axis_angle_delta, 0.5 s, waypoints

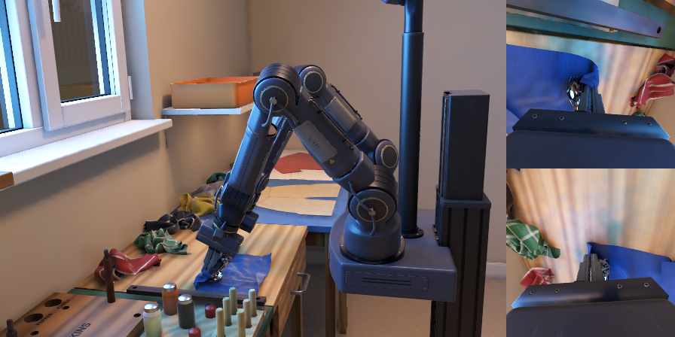R 485 29 801, 42 -1 -91, -91 0 -42, 2. L 481 208 801, 42 1 -91, 91 -1 42, 2. Base. Camera 41 1355 1353, 25 -94 -23, -97 -25 -4

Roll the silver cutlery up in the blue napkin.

right position: -2.3 0.0 -0.7; rotation: 0.00 -1.00 0.02 10.1; gripper: 0.5
left position: -2.3 -0.1 -0.8; rotation: -0.02 -1.00 0.00 10.3; gripper: 0.0
base: 0.0 0.0 0.0
